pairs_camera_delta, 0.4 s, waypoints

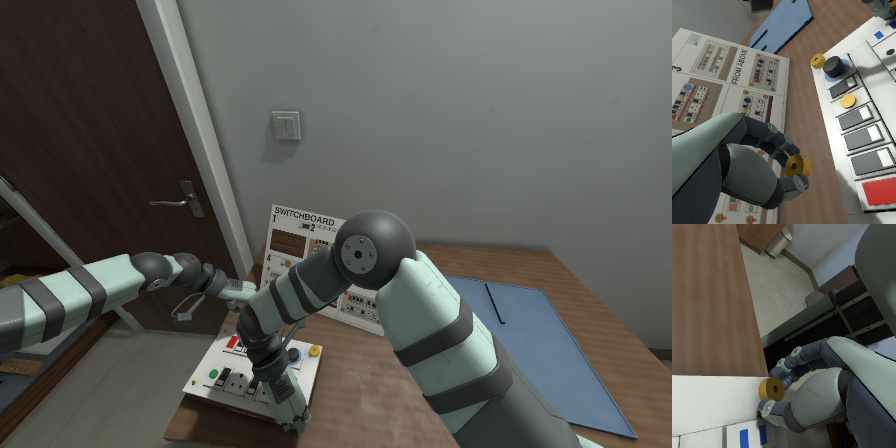R -80 374 452, 0 82 58, 56 48 -68, 20, tips 13 23 104, 20 57 106, 5 56 105, -9 34 56. L -226 230 582, 0 81 59, -96 16 -22, 17, tips 12 -25 104, 21 -54 105, 6 -54 105, -9 -36 47. Base. Camera 1414, 0 -81 -58

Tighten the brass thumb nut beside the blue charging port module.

R: position x=+0 y=+0 z=+1 rotation rx=+0.2 ry=+14.8 rz=+10.9 grip=-18 thumb thumb_x=+1 thumb_y=+13 thumb_z=-4 index index_x=-2 index_y=-9 index_z=-2 middle middle_x=+0 middle_y=-7 middle_z=-3 ring ring_x=+0 ring_y=+0 ring_z=-3 | L: position x=+1 y=+0 z=+1 rotation rx=-0.1 ry=-0.8 rz=-0.3 grip=-15 thumb thumb_x=+1 thumb_y=-15 thumb_z=-5 index index_x=-2 index_y=+9 index_z=-3 middle middle_x=-1 middle_y=+7 middle_z=-3 ring ring_x=+0 ring_y=+0 ring_z=+0 | base forward=+0 left=-1 turn_left=+0.0
